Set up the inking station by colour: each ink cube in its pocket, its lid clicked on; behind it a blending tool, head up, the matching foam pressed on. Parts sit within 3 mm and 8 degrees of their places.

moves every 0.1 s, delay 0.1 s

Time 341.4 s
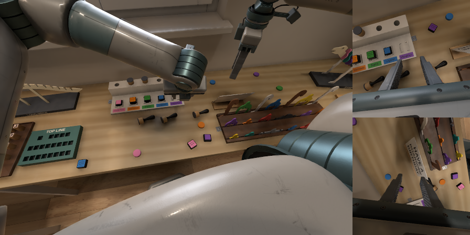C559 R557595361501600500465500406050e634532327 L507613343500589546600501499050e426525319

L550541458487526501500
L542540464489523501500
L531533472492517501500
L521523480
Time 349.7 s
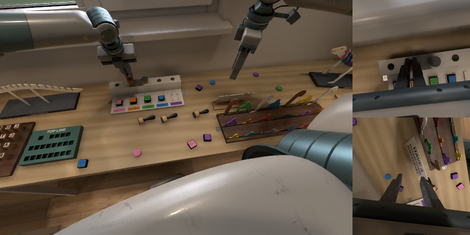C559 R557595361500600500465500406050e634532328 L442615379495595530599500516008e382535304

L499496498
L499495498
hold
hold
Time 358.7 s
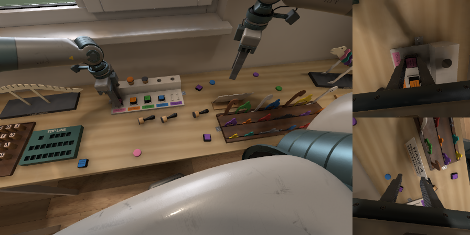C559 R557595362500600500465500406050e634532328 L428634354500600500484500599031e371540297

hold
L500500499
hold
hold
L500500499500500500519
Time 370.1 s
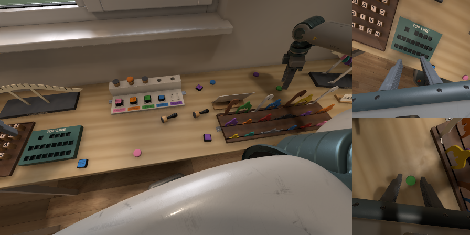C559 R642631383528596489464500407050e648551310 L371596289501600500578499562050e337529210

hold
hold
R499498499
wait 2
R499507499
R499515499500499499500
R499519499
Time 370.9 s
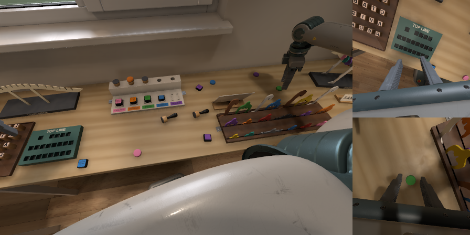C559 R642632383528596489464500407050e648551310 L371596289501600500578499563050e337529211

R500516499
R500510499501500500500
R500506499
hold
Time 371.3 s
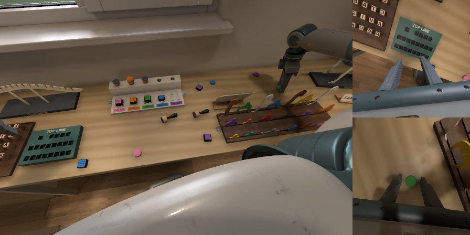C559 R642638383529595490465500406050e648551312 L371596289501600500578499563050e337529210

hold
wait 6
R500500499500500500476
hold
hold
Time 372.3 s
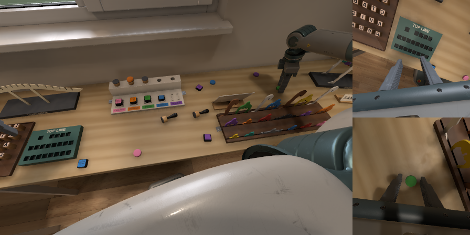C559 R642638383528595490465501406042e648551312 L371596289501600500578499563050e337529210

hold
R499495499
R497486499500499500500
R487476499500495500500
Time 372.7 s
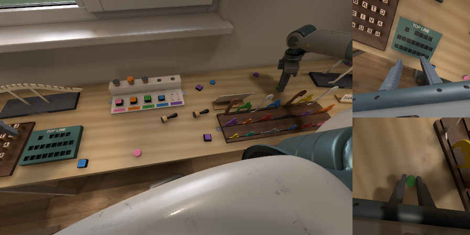C559 R642638383528595490465500406028e648551312 L371596289501600500578499563050e337529211

R471469499500489500500
R454466499500482500500
R441464499500478500500
R433464500500475500500e490487515
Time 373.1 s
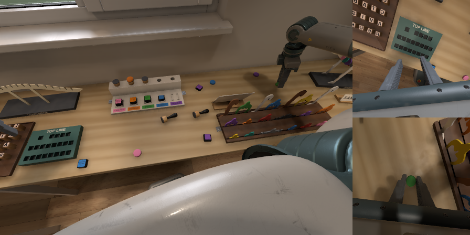C559 R634630383529595493474501403027e648551311 L371596289500600500578499563050e337529210

R428465500500474500500e487482520
R426467499499474500500e483482527
R425470499499474500500e479479530
R424474499499474500500
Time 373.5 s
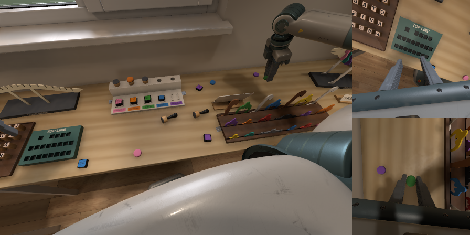C559 R611618383531595502504501400027e645546317 L371596289500600500578499563050e337529211

R423478499499473501500
R421482499499473501500
R420485499499474501500
R419489499500474501500
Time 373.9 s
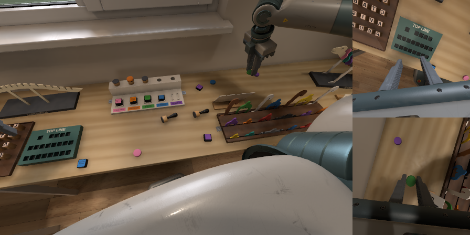C559 R585610383529595511534500406027e636539328 L371595289500600500578499563050e338529210

R419493499500474501500e454479540
R419497498500474501500e450479539
R419498499500474501500
R419500498500474500500
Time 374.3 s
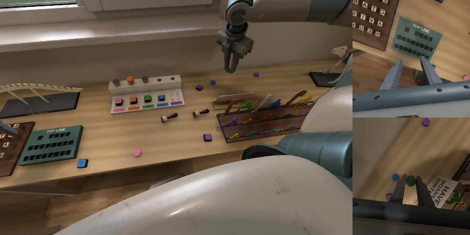C559 R558607383524595519561500421027e621532341 L371596289500600500578499563050e338529210

R418500498500473500500
R418501498500473501500e437492532
R418502499499473501500e438492528
R419502499499474501500e437495525
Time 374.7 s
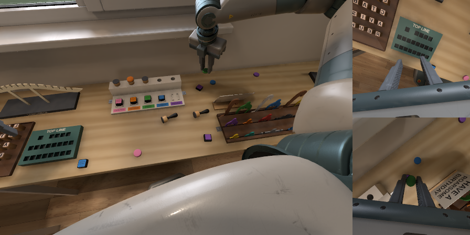C559 R531608382518595525582499443027e601528353 L371596289501600500578499563050e338529210

R419503498500474501500e436496521
R419504498500474501500
R418505498500473501500
R419506498500473501500
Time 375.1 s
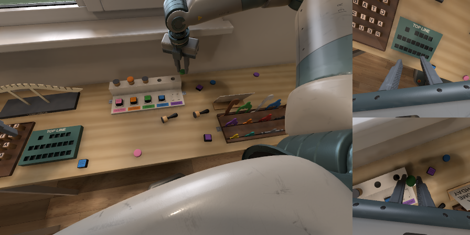C559 R503609382510595528596499470027e580525360 L371596289501600500578499563050e338529210

R419506497500473501500
R424506497500475501500e441506506
R433505497500478501500
R448503498501484501500
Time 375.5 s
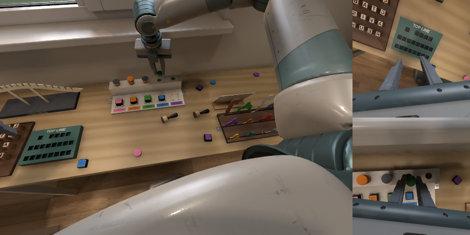C559 R476611381501596529600499501027e558528364 L371596289501600500578499563050e338529210

R465502499501490501500
R480501499
R491500500
hold
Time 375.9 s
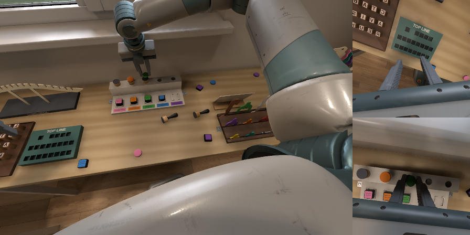C559 R461613380496595530599499516027e547529364 L372596289501600500578499563050e338529210

hold
hold
L501499499
hold
R503500500
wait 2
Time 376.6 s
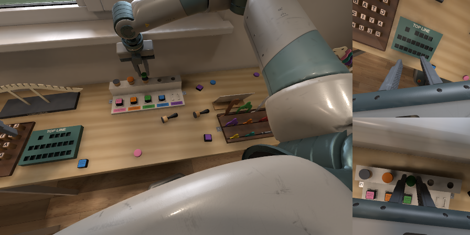C559 R460613380496595530599499516027e546529364 L372596289501600500578499563050e338529210

R502499500
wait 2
R501502498
R501504497
R500507497
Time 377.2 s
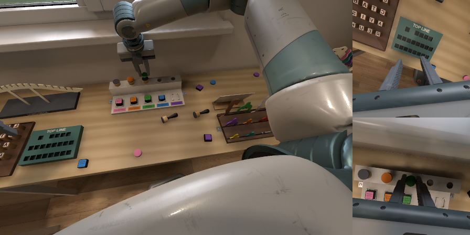C559 R461613381496595530599499516027e547529364 L372596289501600500578499563050e338529210

R500507498
R501506499
R501504499
R501502499
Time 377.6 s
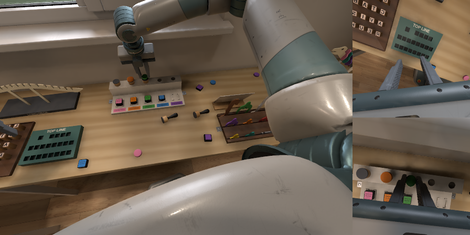C559 R460615380496595530599499516027e546531364 L372596289501600500578499563050e338529210

hold
hold
hold
R501499500500500500512
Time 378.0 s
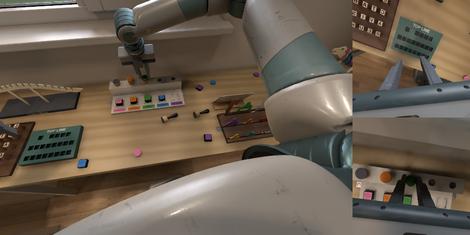C559 R460616380496595530599499516027e546531364 L372596289501600500578499563050e338529210

hold
hold
hold
R501497499
R501494499
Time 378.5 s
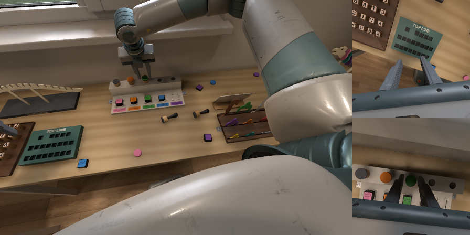C559 R460616380496595530599499516039e546531364 L372596289501600500578499563050e338529210

R501492500
R501491503
R501492504
hold
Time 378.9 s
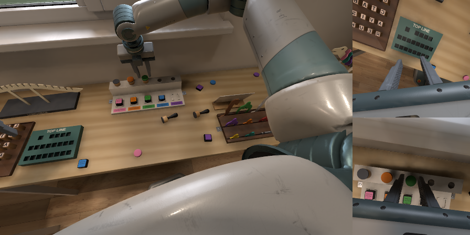C559 R460614380496595530599499516039e546530364 L372596289501600500578499563050e338529210

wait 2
R501499500
hold
R501499500500500500469
R501500500
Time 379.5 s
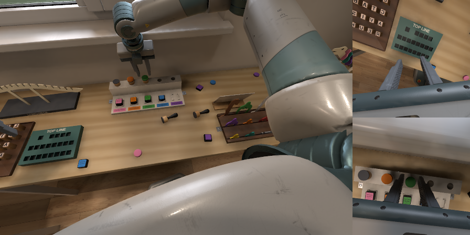C559 R460613381496595530599499516039e546530364 L372596289501600500578499563050e338529210

R501501499
R502503499
R502506499
R501508500
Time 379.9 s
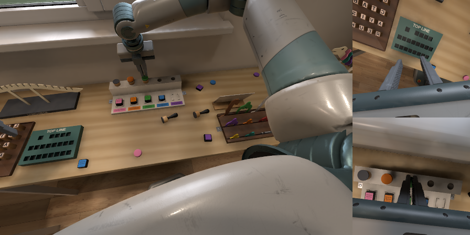C559 R460614381496595530599499516006e546530364 L372596289501600500578499563050e338529210

R501509500
R501509500
R501508500
R501502500
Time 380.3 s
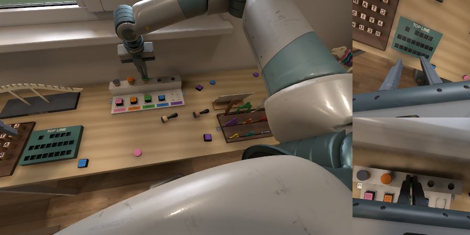C559 R460615382496595530599499516006e546531365 L371596289501600501578499563050e338529211

R501496500
R501495500
hold
hold
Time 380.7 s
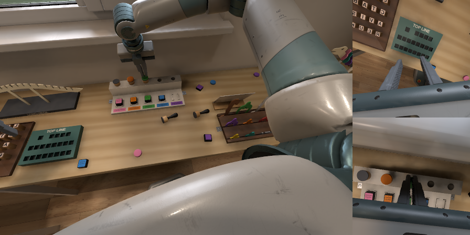C559 R460614381496595529599499516006e546530364 L372596289501600500578499563050e338529210

hold
hold
hold
R501492495500500501540
R501485488500500501540
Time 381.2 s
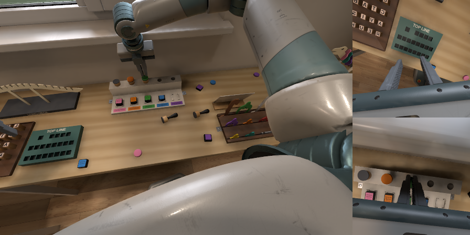C559 R460614381496595530599499516006e546530364 L372596289501600500578499563050e338529210

R501480473500500501539
R501480458
R500482442e491482495
R500485433e483480493
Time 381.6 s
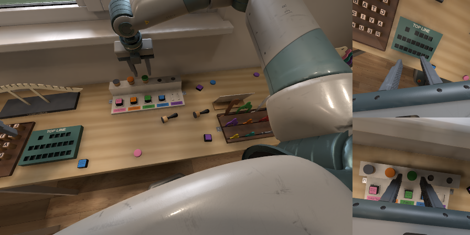C559 R460608374495595530599500516051e546526363 L372596289501600500578499563050e338529210

R501488427
R501491425
R501495424
R501500425
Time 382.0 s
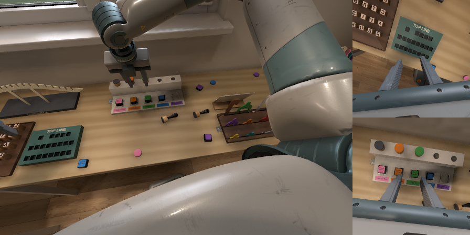C559 R460604351495595530599500516051e541520361 L372596289501600500578499563050e338529210

R501509426e456495489
R501517428
R501528430
R501536434
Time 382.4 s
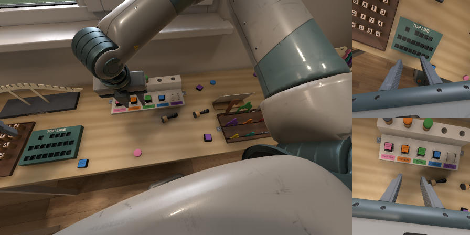C559 R460606327495595530599500516051e527517357 L372596289501600500578499563050e338529210

R500543438
R501546443
R501544451
R501539460e458532484
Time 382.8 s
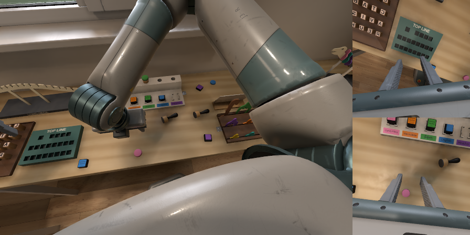C559 R460620306495595530599500516051e507526352 L372596289501600500578499563050e338529210

R501529471e470524487
R501519480
R501510489
hold
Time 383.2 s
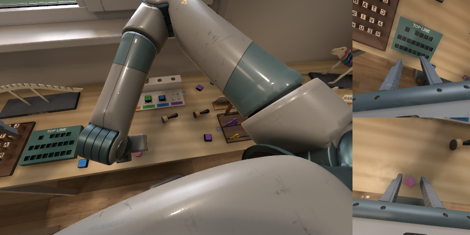C559 R460631295495595530599500516051e494535347 L372596289501600500578499563050e338529211

hold
hold
R502505499499500500500
R502510499
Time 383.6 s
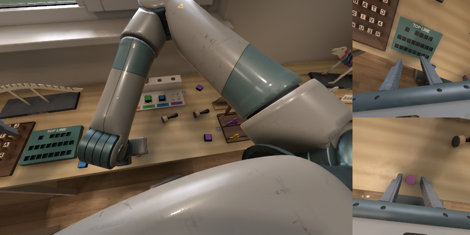C559 R460632293495595530599500516051e493536346 L372596289501600500578499562050e338529211

R502514499
R501513499
R501510499
R501507500
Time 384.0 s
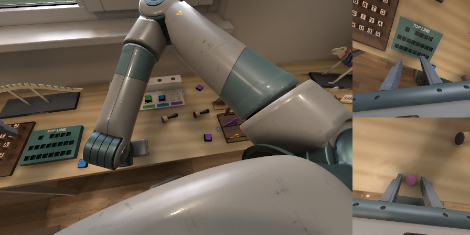C559 R461637293495596529599500516051e493539346 L372596289501600500578499563050e338529211

hold
hold
hold
hold
R501499499500500500476
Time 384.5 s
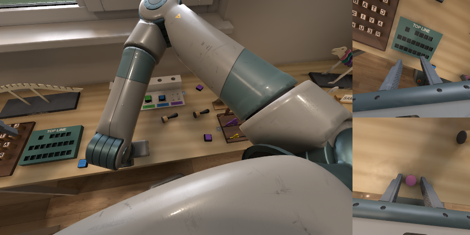C559 R461638293495596529599500516051e493541347 L372596289501600500578499563050e338529211

hold
hold
hold
R500495501
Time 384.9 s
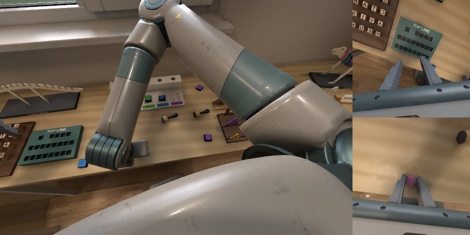C559 R461638293495596529599500516028e493541346 L372596289501600500578499563050e338529211

R500486503500500500497
R496475512
R491467526500500500496
R484462542500500500490
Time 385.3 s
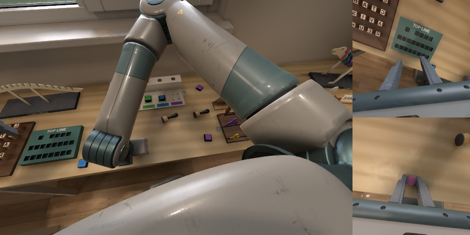C559 R460634294495596529599500516026e494538347 L372596289501600500578499563050e338529211

R479459555
R481466549501500500503
R489479531
hold
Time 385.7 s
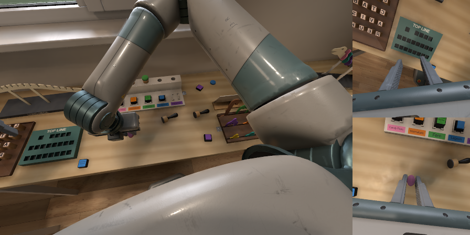C559 R453622310496596528599500516026e506528353 L372596289501600500578499563050e338529210

hold
R500499500500500501500
hold
hold
